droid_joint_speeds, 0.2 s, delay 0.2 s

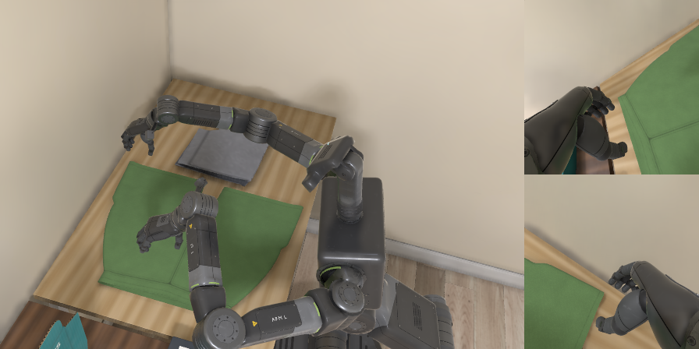R joints 95 36 -65 57 58 -72 27, 732 -334 110, 0 0 -100, 99 -15 0, 61, tips 15 9 124, 21 84 126, 4 85 125, -12 85 122, -28 90 109. L joints 116 33 -80 105 72 -91 68, 542 92 208, -1 0 -100, -100 2 1, 61, tips 15 -9 124, 21 -84 126, 4 -85 125, -12 -85 122, -27 -90 109. Torso joints 164. Base. Camera 277 925 1424, 2 -68 -73, -99 -12 9

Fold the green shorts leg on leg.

[-0.05, -0.06, -0.01, -0.15, -0.01, 0.11, -0.06, 0.52, -0.004, -0.024, 0.004, 0.000, -0.015, 0.003, 0.000, -0.023, 0.000, 0.000, -0.012, 0.000, 0.000, 0.000, 0.000, -0.10, -0.11, -0.17, -0.48, -0.03, 0.35, -0.36, 0.49, 0.000, -0.014, -0.002, 0.000, 0.015, -0.002, 0.000, 0.009, 0.000, 0.000, 0.010, 0.000, 0.000, 0.018, 0.001, 0.005, 0.000, 0.000, 0.00]
